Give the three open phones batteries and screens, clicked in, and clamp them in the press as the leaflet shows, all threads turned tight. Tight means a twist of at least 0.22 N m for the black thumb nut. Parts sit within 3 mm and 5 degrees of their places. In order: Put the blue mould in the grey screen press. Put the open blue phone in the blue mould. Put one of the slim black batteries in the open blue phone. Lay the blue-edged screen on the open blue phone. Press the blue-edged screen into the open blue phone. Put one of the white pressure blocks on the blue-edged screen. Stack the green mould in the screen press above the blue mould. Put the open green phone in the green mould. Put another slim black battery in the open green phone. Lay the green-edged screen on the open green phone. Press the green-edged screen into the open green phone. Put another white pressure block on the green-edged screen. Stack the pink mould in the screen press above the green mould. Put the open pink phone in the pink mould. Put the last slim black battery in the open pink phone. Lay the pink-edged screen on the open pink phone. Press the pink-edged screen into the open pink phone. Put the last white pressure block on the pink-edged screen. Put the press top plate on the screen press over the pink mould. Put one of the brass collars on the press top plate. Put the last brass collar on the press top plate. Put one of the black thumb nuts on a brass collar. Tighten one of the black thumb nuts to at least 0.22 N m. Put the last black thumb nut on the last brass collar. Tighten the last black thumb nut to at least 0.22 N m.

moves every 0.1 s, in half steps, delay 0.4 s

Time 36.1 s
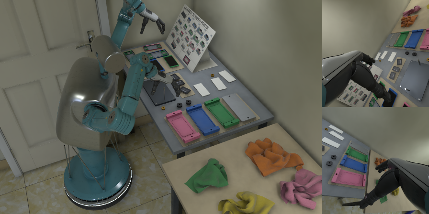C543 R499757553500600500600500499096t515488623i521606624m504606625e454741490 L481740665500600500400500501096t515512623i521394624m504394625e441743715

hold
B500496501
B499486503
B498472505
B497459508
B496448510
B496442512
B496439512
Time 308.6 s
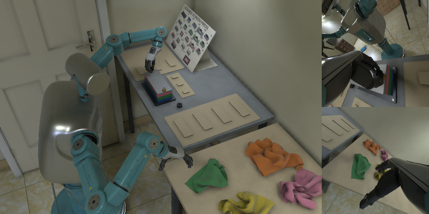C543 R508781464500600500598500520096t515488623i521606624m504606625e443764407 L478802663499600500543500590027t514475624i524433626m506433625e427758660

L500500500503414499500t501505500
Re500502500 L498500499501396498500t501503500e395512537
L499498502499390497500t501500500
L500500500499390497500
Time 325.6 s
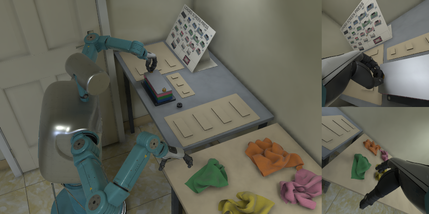C543 R508781464500600500598500520096t515488623i521606624m504606625e443765408 L477802663499600500429499430024t515472624i524433626m507433625e391764671

L500500500500606500500
L499502497499608502500e538476501
L499502497499610502500
Re498500499 L498500499500612500500e577456494
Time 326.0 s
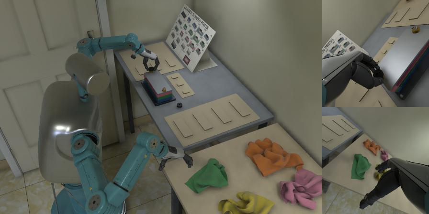C543 R508781464500600500598500520096t515488623i521606624m504606625e443765408 L477802664499600500400499492024t515473624i524433626m507434625e384769671

L498500499500614500500
L498500499500616500500
L499500497499616502500t498467486e621474468
L497500496501610503500
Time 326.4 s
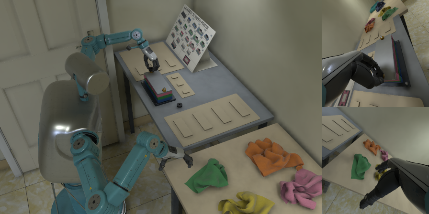C543 R508781464500600500598500520096t515488623i521606624m504606625e443764407 L478802664499600500424499565024t517472624i524433626m506434625e391765671

L496500498502590501500t494467486i498519493
L496500500502574501500
L496500500501566503500t489467486m500511495e554486467
Re498496499 L496500500501550503500
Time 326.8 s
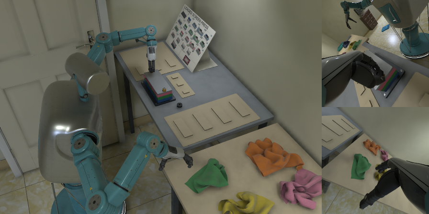C543 R509782464500600500598500520096t515488623i521606624m504606625e443765408 L478802663500600500504500600022t524472624i523433626m506436624e418758664

Lt487467486
hold
L497500501502504501500t485467486
hold
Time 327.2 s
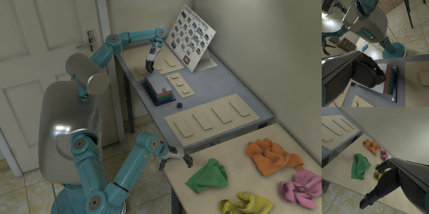C543 R508781464500600500598500520096t515488623i521606624m504606625e443765408 L478802663500600499545501589021t526472624i523434625m506437624e427757660

Lt486468486i499517494
Lt493484496i500508498m500505498
Lt500501500i499500500m500500501
Li499499500m500499500
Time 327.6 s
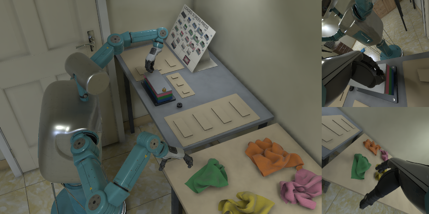C543 R508781464500600500598500520096t515488623i521606624m504606625e443765408 L478802663500600499550501587021t525471624i523434625m505437624e429755658

L496500503t499501500i500498500m500498500
Lt499501500i500498500m500498500
Lt499503500i500497500m500497500
Lt494510500i500492500m501490500
L500500500t492510500i500492500m502486500
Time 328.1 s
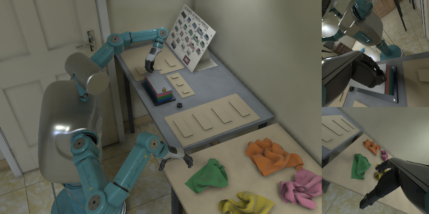C543 R508781463500600500598500520096t515488623i521606624m504606625e443765407 L478802663500600500550501586024t527474624i523433625m505436624e429755658

Lt492507500i501495500m501491500
Lm501497501
Lt497500501
Lt498500500m500501500
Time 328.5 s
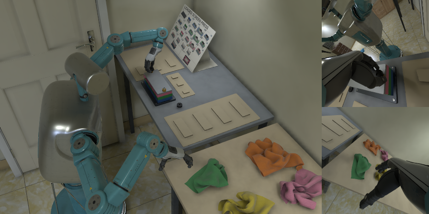C543 R508781464500600500598500520096t515488623i521606624m504606625e443765407 L477802663499600500551500586033t525477624i523428626m505431625e429755658

L500498500
L500496500
L500490500e503484495
L500480500e501472489
L500470500e506466487
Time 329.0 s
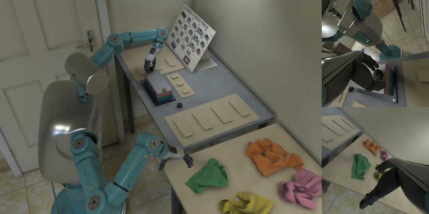C543 R508781464500600500598500520096t515488623i521606624m504606625e443765407 L477802663499600500551500586046t516484625i524423626m507422625e429755658

Re498500499 L500466500e509462482
L500472500e509468482
hold
hold
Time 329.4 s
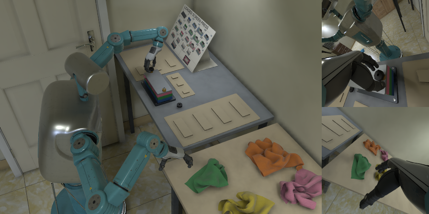C543 R508781464500600500598500520096t515488623i521606624m504606625e443765407 L477800663500600500551500586046t516484624i524423626m506423625e430752657

hold
L501500498500498500500
L511500487500488500500
L520500474500474500500e490508511
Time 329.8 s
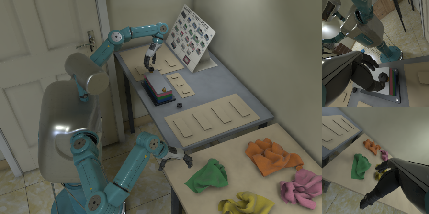C543 R508782463500600500598500520096t515488623i521606624m504606625e443765408 L478795663499600500551500586046t516484624i524423626m506423625e431747654

L525500463500460500500e478510518
L528500458500448500500e469508522
L531498455500442500500e465512525
L535498453500440500500e460522527
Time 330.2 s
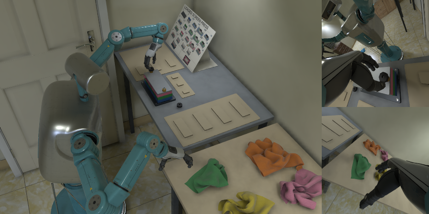C543 R508781464500600500598500520096t515488623i521606624m504606625e443765408 L478795662500600500548500588046t516484624i524423626m506423625e431746654

L536500451501438498500e462524528
L536500451499438497500e462518523
L536500451499438497500t500499500
L536500451499438497500
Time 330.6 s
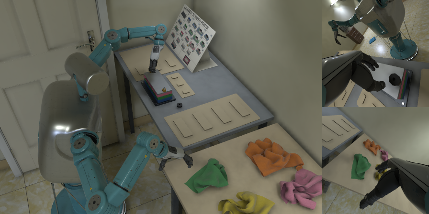C543 R508781464500600500598500520096t515488623i521606624m504606625e443765408 L484795654499600500515500599046t516484624i524423626m506423625e426749658

L536502451499436497500
L536502451498436499500
L534502450500438500500e488476496
L535502448501438498500e499476493
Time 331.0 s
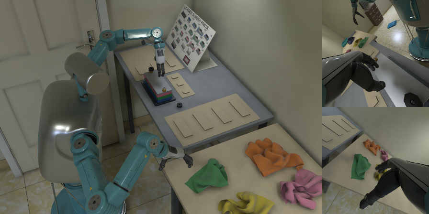C543 R508781464500600500598500520096t515488623i521606624m504606625e443765408 L493795642499600501465499594045t516484624i524423626m506423625e417752663

L535502448501438498500e507480490
L536502451499438497500e515482487
L536506451499438497500e528478480
L534510450501438498500e536474473
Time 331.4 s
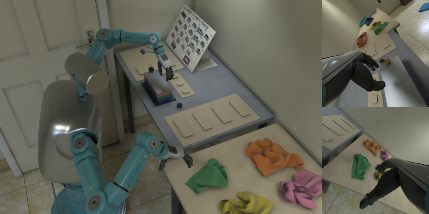C543 R508781464500600500598500520096t515488623i521606624m504606625e443765408 L499795633499600500431499572045t516483624i524423626m506423625e415749663

L532520453500438500500e544482470
L531530460500438500500e550488467
L527538464499438497500e557486457
L521546468499438497500
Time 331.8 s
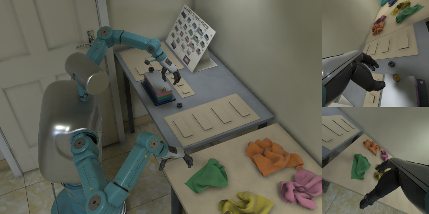C543 R508781464500600500598500520096t515488623i521606624m504606625e443765408 L507796623500600500406500535045t516483624i524423626m506423625e419745660

L518552473501438498500
L519552476500438500500
L517548479500442500500
L513542482501450498500e553506444
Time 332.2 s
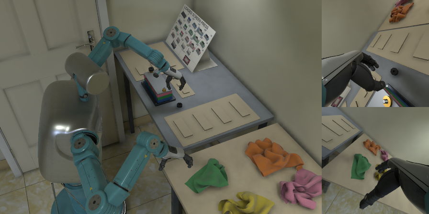C543 R508781464500600500598500520096t515488623i521606624m504606625e443765408 L513801614499600500400500491045t516483624i524423626m506423625e429741653

L510536485501462498500
L508528488500472500500
L504516493500486500500
hold
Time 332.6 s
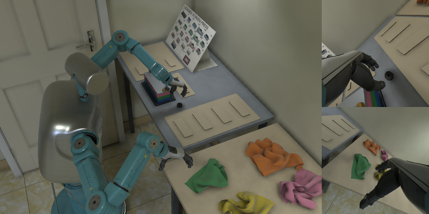C543 R508781464500600500598500520096t515488623i521606624m504606625e443765408 L517813608499600500416500445045t516483624i524423626m506423625e445742639

hold
hold
L503514504
L504530506498500499500e504526511
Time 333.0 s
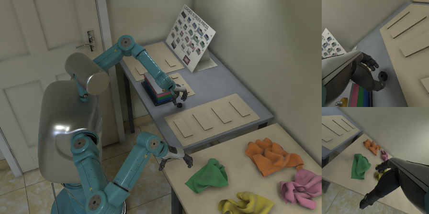C543 R508781464500600500598500520096t515488623i521606624m504606625e443765408 L519818606500600501427500432045t516483624i524423626m506423625e449743634

L502536505e506538514
L501530503
L499518502
L500506500
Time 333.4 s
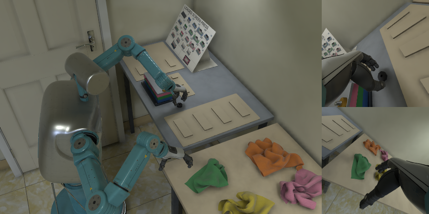C543 R508781464500600500598500520096t515488623i521606624m504606625e443765408 L519819606500600501426500432045t516483624i524423626m506423625e449744634

L500500500
hold
Lt499498500i500503500m500502500
Lt499492500i500509500m500508500
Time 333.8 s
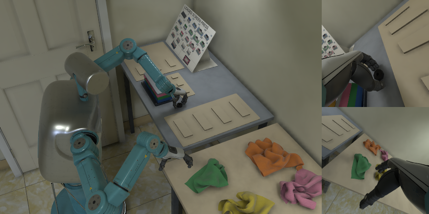C543 R508781464500600500598500520096t515488623i521606624m504606625e443765407 L519825607500600500427500432045t516483624i524423626m506423625e450749636

Lt500489500i500513500m500511500
Lt500489500i500511500m500512500
Lt500495500i500503499m500505500
Lt501498499i499504499m500500499
Lt501490497i498507498m500503498
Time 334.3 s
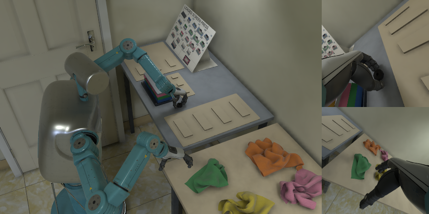C543 R508781464500600500598500520096t515488623i521606624m504606625e443765407 L519825607500600500427500432039t515481624i524427626m506426625e450749636

Lt502485496i498509498m500505498
hold
L500498500i499509498m500505499
L500494500
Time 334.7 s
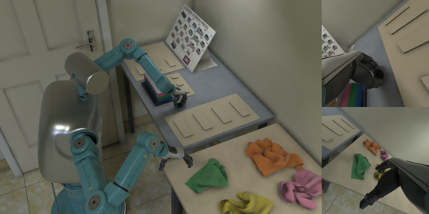C543 R508781464500600500598500520096t515488623i521606624m504606625e443765407 L519825607500600500427500432028t515476625i524433626m506433625e450749636

L500486500
L500482500
L500478500
L500478500
